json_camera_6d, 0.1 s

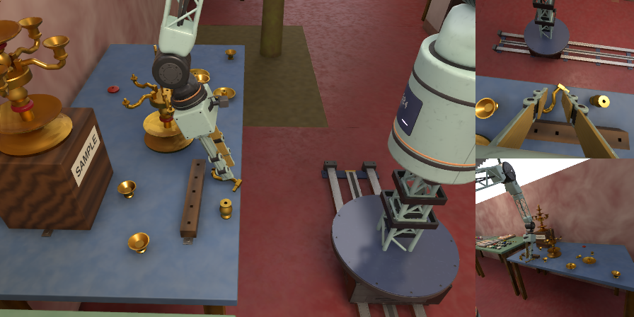R -34 22 1057, 35 71 62, -4 67 -74, 41. Base. Camera 784, 0 -74 -67
{"arm": {"position": [-0.034, 0.022, 1.057], "rotation": [0.936, -0.231, -0.265, -0.044, 0.670, -0.741], "gripper": 0.041}, "base": [0.000, 0.000, 0.000]}

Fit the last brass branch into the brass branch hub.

{"arm": {"position": [-0.034, 0.038, 1.071], "rotation": [0.938, -0.230, -0.260, -0.041, 0.670, -0.741], "gripper": 0.041}, "base": [0.000, 0.000, 0.000]}
